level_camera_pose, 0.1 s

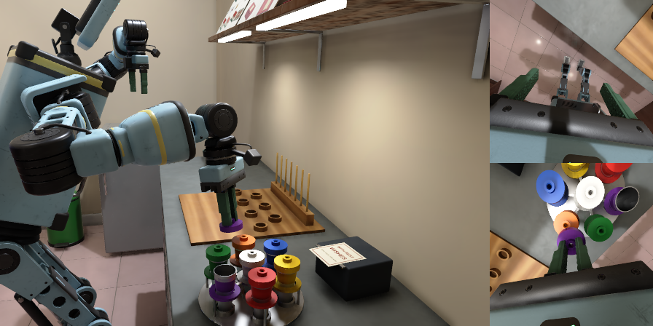R -28 314 731, 14 99 -7, -43 0 -90, 16. L -391 92 1392, 0 100 0, 57 0 -82, 110. Base. Camera 456, 0 26 97, 100 -1 0
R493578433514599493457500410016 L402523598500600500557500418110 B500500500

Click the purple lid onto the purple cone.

R495578420515598491450500413000
